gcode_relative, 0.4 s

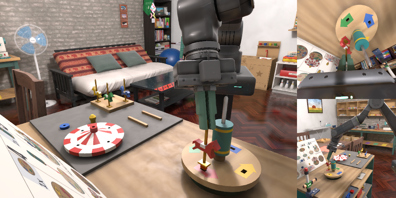R 739 -68 149, 38 15 -91, -37 93 0, 5. Base. Camera 1096 -72 325, -89 -29 -34, -30 95 -3

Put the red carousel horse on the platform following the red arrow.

G91 G1 X0.2 Y0.0 Z-8.2 A0.0 B0.0 C0.0 S0.3
